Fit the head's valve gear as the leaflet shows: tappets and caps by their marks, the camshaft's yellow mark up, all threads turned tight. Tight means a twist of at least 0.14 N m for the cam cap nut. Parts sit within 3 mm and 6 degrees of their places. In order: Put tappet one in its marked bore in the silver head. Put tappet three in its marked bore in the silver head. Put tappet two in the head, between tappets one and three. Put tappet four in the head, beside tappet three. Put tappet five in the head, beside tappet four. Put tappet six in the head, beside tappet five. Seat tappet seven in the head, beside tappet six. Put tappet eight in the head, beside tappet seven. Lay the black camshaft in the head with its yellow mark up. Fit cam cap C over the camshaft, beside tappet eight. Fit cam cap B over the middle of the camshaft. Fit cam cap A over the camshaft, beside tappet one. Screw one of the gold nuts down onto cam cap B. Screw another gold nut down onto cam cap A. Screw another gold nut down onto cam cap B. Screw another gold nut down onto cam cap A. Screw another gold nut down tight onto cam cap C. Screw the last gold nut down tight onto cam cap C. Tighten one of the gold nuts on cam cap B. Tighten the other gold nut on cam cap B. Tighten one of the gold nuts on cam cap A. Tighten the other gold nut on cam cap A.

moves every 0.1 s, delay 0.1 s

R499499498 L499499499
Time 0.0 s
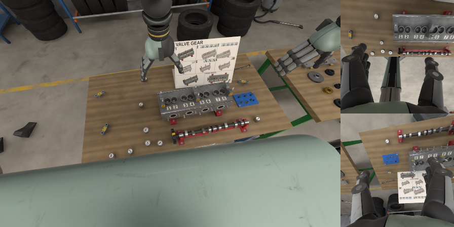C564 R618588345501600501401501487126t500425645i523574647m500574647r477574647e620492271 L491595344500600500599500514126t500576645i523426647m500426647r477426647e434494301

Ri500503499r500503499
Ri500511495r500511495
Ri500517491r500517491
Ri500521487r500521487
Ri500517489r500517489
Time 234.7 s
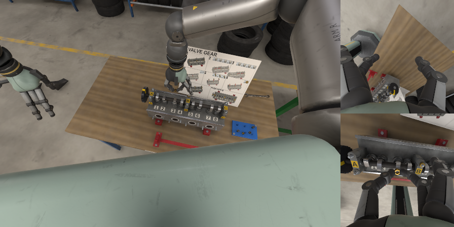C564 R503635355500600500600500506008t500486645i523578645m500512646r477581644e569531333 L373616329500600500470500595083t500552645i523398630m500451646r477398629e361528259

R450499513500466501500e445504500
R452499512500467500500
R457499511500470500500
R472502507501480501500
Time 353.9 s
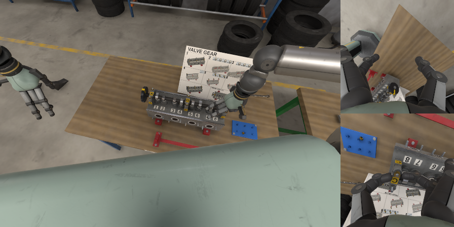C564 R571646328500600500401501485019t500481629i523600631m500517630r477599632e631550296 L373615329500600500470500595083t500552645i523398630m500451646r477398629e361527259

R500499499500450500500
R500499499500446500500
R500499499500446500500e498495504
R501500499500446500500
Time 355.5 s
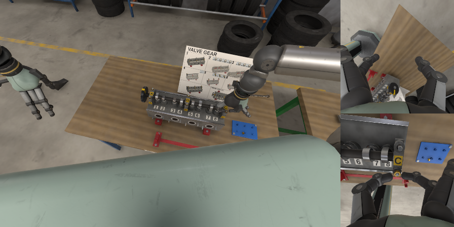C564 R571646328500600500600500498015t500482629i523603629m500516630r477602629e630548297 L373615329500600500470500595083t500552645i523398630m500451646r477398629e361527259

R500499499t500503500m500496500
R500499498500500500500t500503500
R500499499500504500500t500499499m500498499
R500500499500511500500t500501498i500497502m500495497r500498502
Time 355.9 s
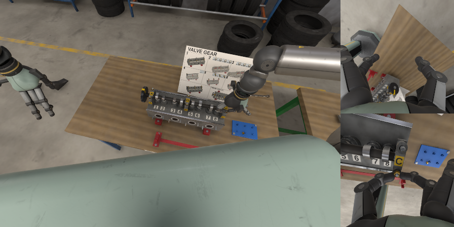C564 R571647328500600500600500504008t500486629i523603629m500512631r477602629e630547297 L373615329500600500470500595083t500552645i523398630m500451646r477398629e361527259

R500500499500525500500i500495504r500496503
R500500499500541500500t500502499i500494505m500494497r500495504
R500500499501551500500i500494504r500496503
R500499499501553500500t500503499i500494505m500493497r500494505
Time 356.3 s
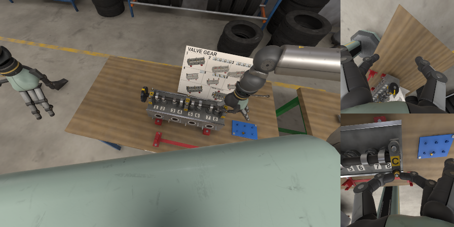C564 R571647328500600500595500468008t500486628i523598632m500512630r477599633e630548297 L373615329500600500470500595083t500552645i523398630m500451646r477398629e360527259

R500499499500553500500i500493505r500494505e499499502
R500500499500553500500t500504498i500494504m500492496r500493505
R500500499500554500500t500505498i500494504m500491496r500497502
R500500499500554500500t500506497i500494504m500490495r500499501
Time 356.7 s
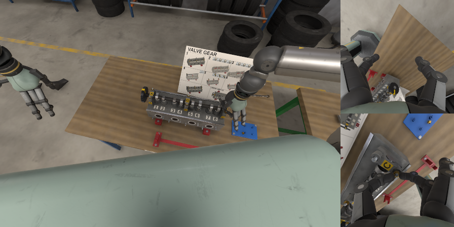C564 R571647328500600500543500410008t500485628i523591638m500511630r477593637e631549296 L373615329500600500470500595083t500552645i523398630m500451646r477398629e360528260

R500500499500554500500i500493504r500496502
R501500499500554500500e499499502
R501500499500553500500i500496502
R501500499500554500500i500496502r500495503
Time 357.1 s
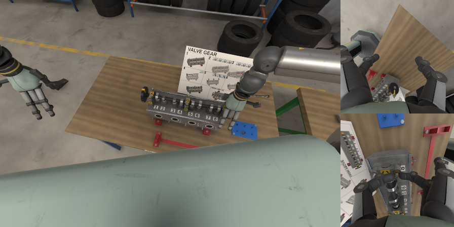C564 R571647328500600501464500407008t500485629i523584642m500511630r477588640e631550296 L373615329500600500470500595083t500552645i523398630m500451646r477398629e361528259

R501500499500554500500i500496502r500494503
R501500499500554500500
R501500499500546500500t500503498i500499500m500494497r500499500e499499502
R501500499500532500500t500499500i500502499m500499500r500504498
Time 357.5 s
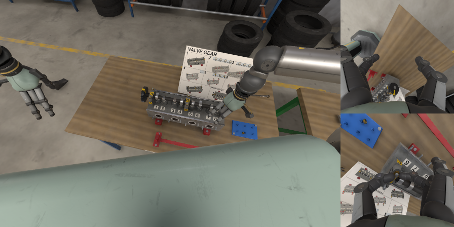C564 R571647328500600501408500461007t500486629i523580644m500511631r477582643e631550296 L373615329500600500470500595083t500552645i523398630m500451646r477398629e361527259

R501500498500518500500m500501500
hold
Rt500498500m500502500
Rt500498500m500502500
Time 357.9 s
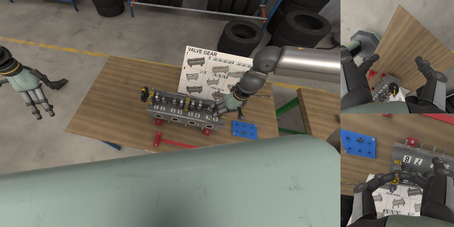C564 R571647328500600500400500492009t500485629i523581644m500512631r477586641e631550296 L373615329500600500470500595083t500552645i523398630m500451646r477398629e361528259

Rt500495500m500505500
Rt500496500m500505500
Ri500506497r500505497
Rt500499500i500513492r500511493
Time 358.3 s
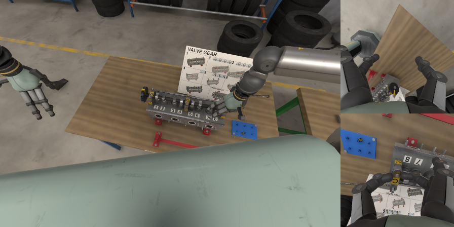C564 R571647328500600500400500492016t500481629i523582644m500516631r477586641e631550296 L373615329500600500470500595083t500552645i523398630m500451646r477398629e361528259

Ri500513491r500512491
Ri500513491r500510492
R500499500i500510492r500507494
Ri500507494r500505496
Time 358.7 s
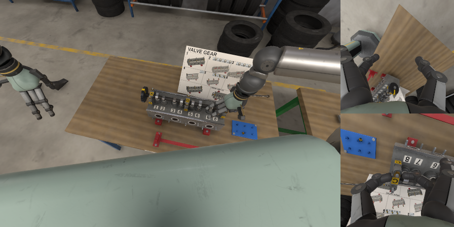C564 R571647328500600500400500492019t500480628i523595635m500518631r477597634e631550296 L373615329500600500470500595083t500552645i523398630m500451646r477398629e361528259

R500499499i500504497r500503497
Rr500502498
R500499499500499500500
R500499499500493500500
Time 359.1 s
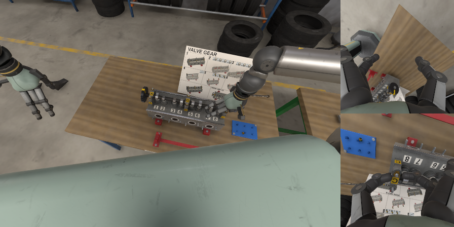C564 R571647328500600500400500492019t500480628i523603629m500518631r477601630e631550296 L373615329500600500470500595083t500552645i523398630m500451646r477398629e361528259

R501498499500483501500
R501498499499466501500
R501499499500452500500
R500500499500446500500e498496504
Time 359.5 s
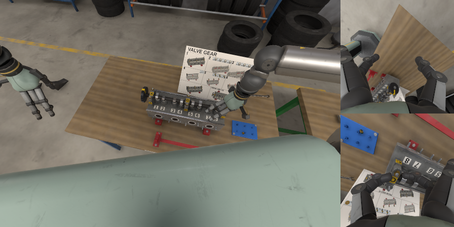C564 R571646328500600500406499465019t500480628i523602629m500518631r477602629e631550296 L373615329500600500470500595083t500552645i523398630m500451646r477398629e361528259

R500500499500445500500
R500499500501445500500
R501499499500444501500
R501499499500444501500
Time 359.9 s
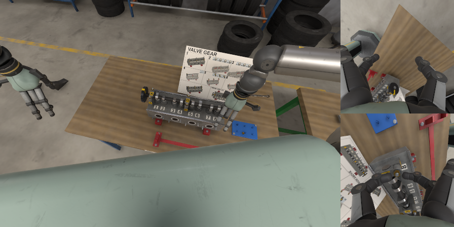C564 R571646328500600500461500408019t500480628i523602630m500518631r477602629e631549296 L373615329500600500470500595083t500552645i523398630m500451646r477398629e361527259

R501499499500445500500e499498502
R500500498501444500500
R500500499501444500500
R500499499500444500500e499498502
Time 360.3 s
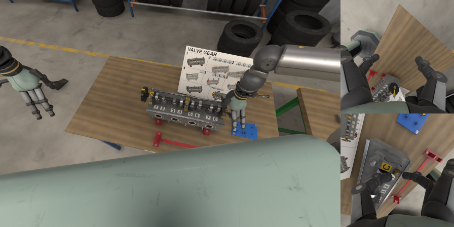C564 R571646328500600500543500410019t500480628i523602630m500518631r477602629e631549296 L373615329500600500470500595083t500552645i523398630m500451646r477398629e360527259

R500499499500444500500
R501499499500445501500e499496502
R501500499500447501500t500502501m500498500
R500501500500460500500t500505501m500495500
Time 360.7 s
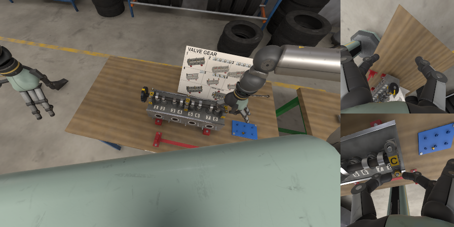C564 R571646328500600500596500471019t500480628i523602630m500518631r477602629e630548297 L373615329500600500470500595083t500552645i523398630m500451646r477398629e361528259

R500502498500476500500t500505500
R500501499500488500500m500495500
Rt500504500m500496500
Rm500499500
